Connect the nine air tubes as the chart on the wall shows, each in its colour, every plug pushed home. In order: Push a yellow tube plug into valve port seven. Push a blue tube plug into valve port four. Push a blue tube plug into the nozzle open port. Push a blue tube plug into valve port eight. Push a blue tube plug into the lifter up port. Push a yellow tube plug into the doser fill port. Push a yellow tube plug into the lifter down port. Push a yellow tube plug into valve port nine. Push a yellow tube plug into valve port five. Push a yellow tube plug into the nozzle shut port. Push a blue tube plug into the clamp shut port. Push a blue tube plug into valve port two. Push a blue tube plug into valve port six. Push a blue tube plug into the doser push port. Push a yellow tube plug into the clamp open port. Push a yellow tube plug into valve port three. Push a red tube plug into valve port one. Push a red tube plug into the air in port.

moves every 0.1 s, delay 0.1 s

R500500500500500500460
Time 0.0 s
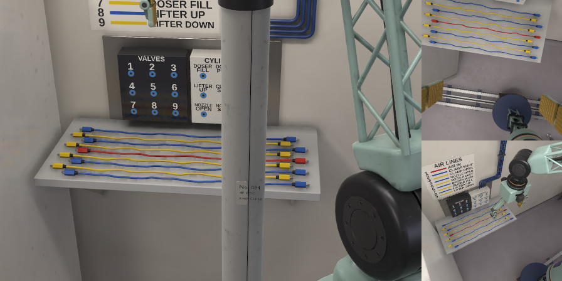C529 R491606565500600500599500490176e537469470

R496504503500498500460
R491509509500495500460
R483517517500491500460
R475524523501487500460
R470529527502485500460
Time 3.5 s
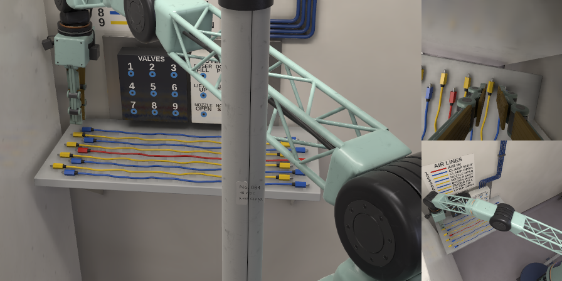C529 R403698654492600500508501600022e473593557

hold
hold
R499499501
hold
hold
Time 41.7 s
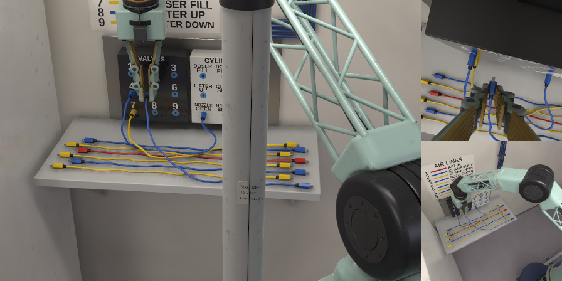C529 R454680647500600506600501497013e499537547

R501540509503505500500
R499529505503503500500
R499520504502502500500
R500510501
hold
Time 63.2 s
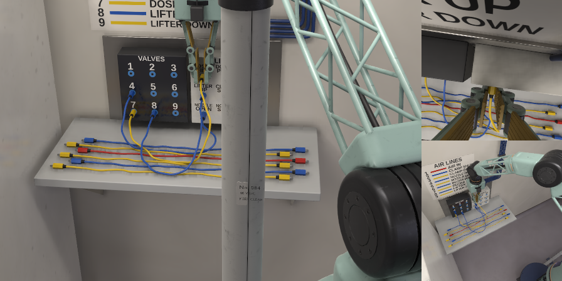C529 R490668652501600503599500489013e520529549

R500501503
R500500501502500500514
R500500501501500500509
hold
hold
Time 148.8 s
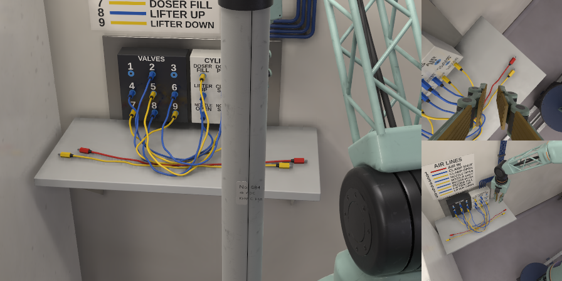C529 R527659618507600504540501408022e539499526

R515530487499518500500
R515542489499517500500
R515547491500515499500
R513548492500514499500
R513548492500514500500
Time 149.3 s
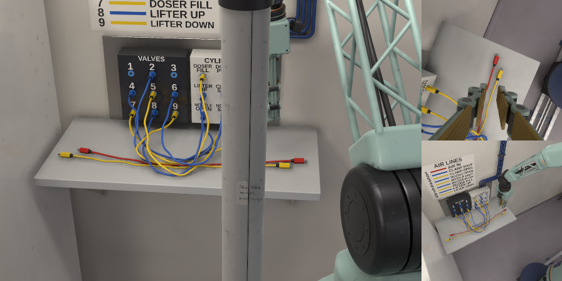C529 R535681612508600500509499400022e541507536

R512542493501512500500
R510534494501510500500
R507524495501508500500
R505516497500505500500
R502508499500502499500
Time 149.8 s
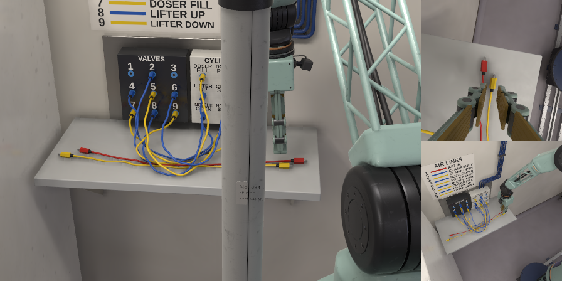C529 R540698609508600499491500400022e542516544

hold
hold
hold
R500510499
R500519498
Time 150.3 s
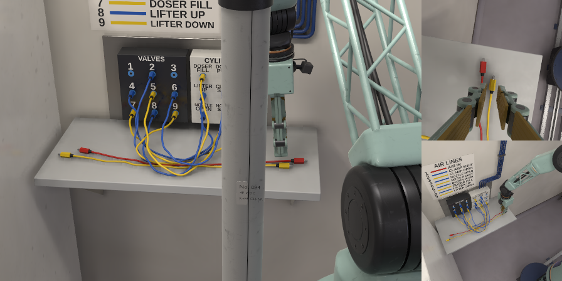C529 R540700609509600499491500400022e542518545

R500522498500501500500
R500517498
R500512499
R500510500
R500505500
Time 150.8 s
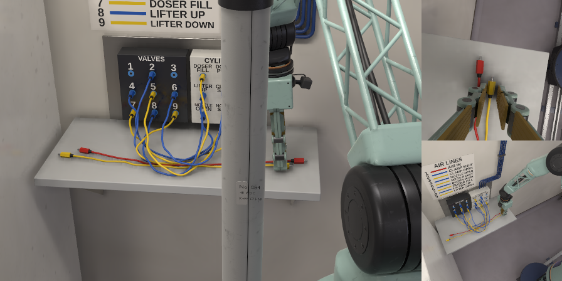C529 R540709608509600498490499401022e541523550

R500502500
R500503500500500500478
hold
R500502500500500500500
R500502499
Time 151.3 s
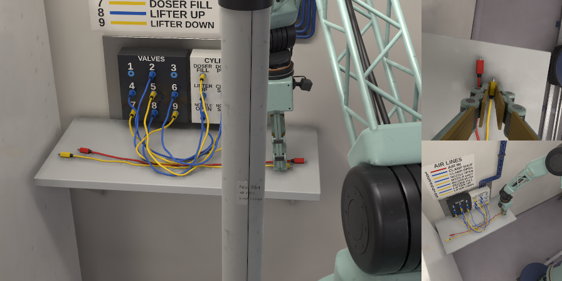C529 R540710608509600499490500401014e541523550

hold
hold
hold
hold
R499492498
R499481498500498500500
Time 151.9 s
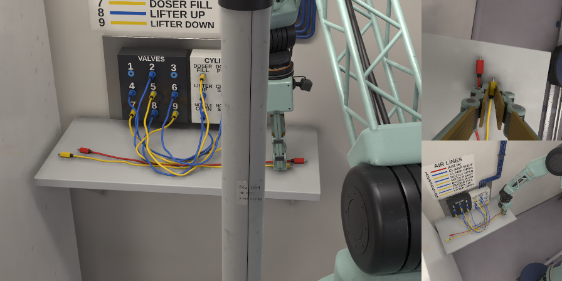C529 R540709608509600499490500401013e541523550

R496470501500493500500
R493468505499487500500
R490472508499484500500
R490477509499482500500
R490480509500481500500
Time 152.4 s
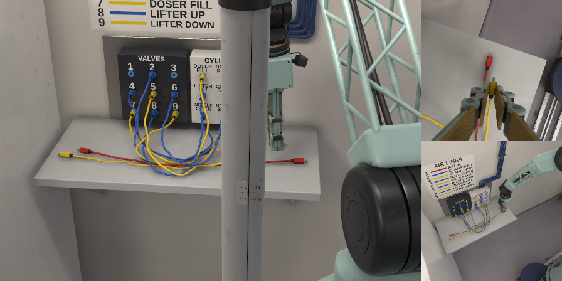C529 R536694610509600501511500401013e540514542

R489480509500482500500
R489480510500482500500
R490481510500481500500
R491483511500481500500
R491485512500482501500
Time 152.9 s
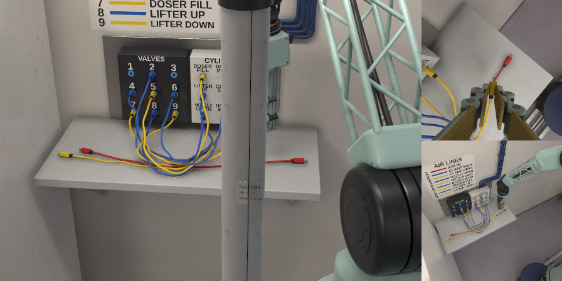C529 R531684615508600504546500411013e538510537

R490489514500482501500
R490493516500482500500
R490496516500482500500
R491499517501482500500
R491500518501481501500
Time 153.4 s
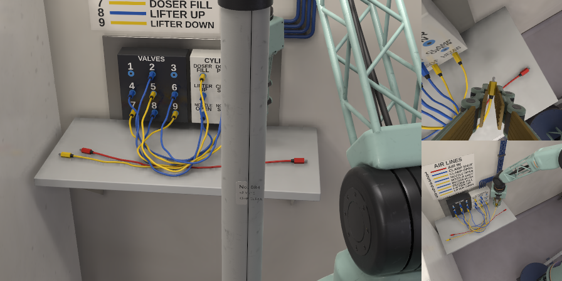C529 R526679624506600505574499432013e537510538

R490500519501481501500
R491500518501482501500
R491499518501482500500
R492501519501482500500
R492503519501482501500
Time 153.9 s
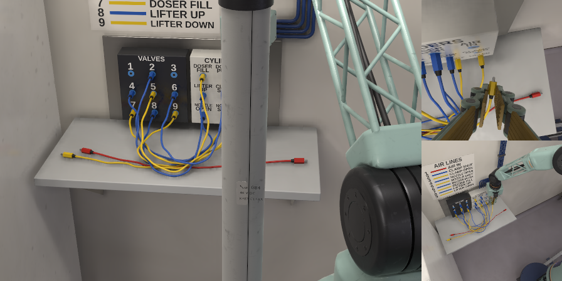C529 R521679634504600507593499462013e535515542

R495504519501484501500
R497505517501487501500
R499506514501491500500
R501505511501494500500
R501503505501497500500
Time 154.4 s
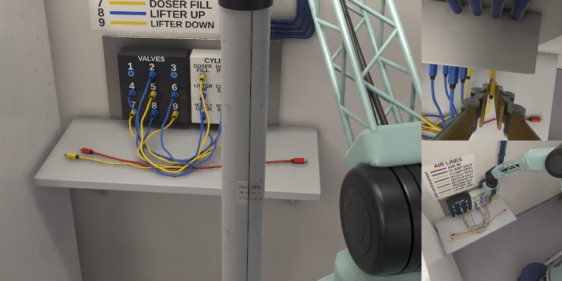C529 R519682643501600508599500487013e535522548

hold
hold
hold
R500500504
R500500507
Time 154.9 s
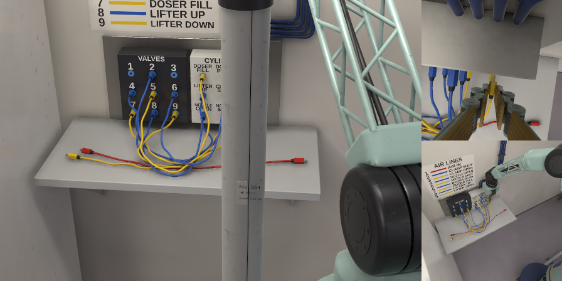C529 R519682644501600509599500488013e535522548

R501501508
R501501507
R501499508
R501499509
R501500510502500500500
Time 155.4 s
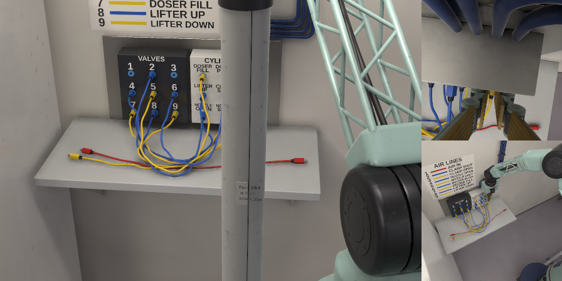C529 R519682648501600507599500488013e536525550

R501500510
hold
hold
R500500504
R500500501502500500514
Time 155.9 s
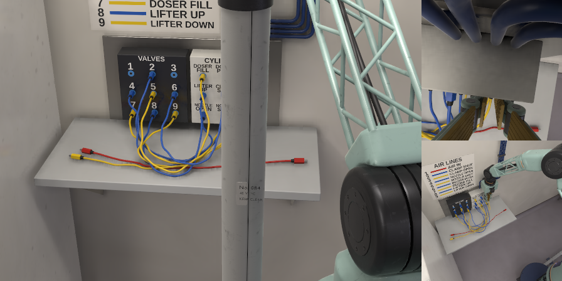C529 R520682649501600507599500488013e536526551

R500500501501500500509
hold
hold
hold
hold
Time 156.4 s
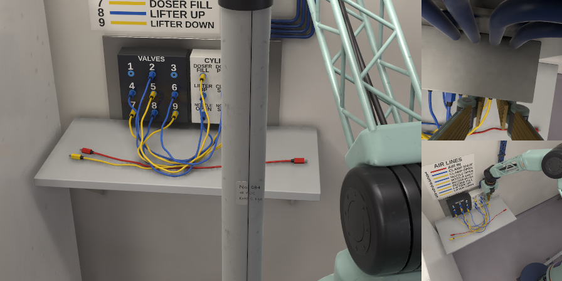C529 R520682649501600508599500488022e536525550

R500490497
R499478494
R499463490
R497456487500499500500
R489456485499497500500
